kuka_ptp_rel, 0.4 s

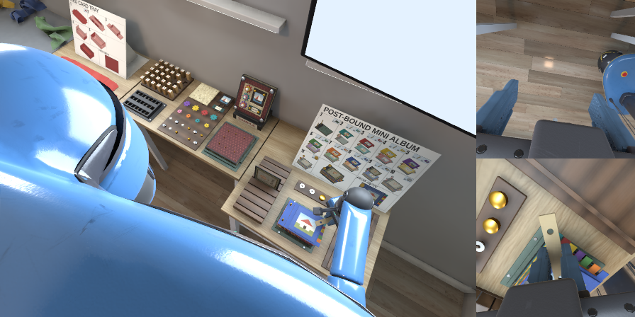R joints -12 2 90 0 -92 54, 439 -142 85, 0 -1 -100, -68 -74 0, 17. L joints 70 27 76 0 -103 -70, 258 698 200, 0 0 -100, 0 -100 0, 94. Torso joints 831. Base. Camera 85 35 938, 40 25 -88, 54 -84 0

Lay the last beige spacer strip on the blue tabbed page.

R: PTP_REL {A1 -6.95, A2 -1.12, A3 1.73, A4 0.00, A5 -0.67, A6 -9.18}
R: GRIP(0.0)
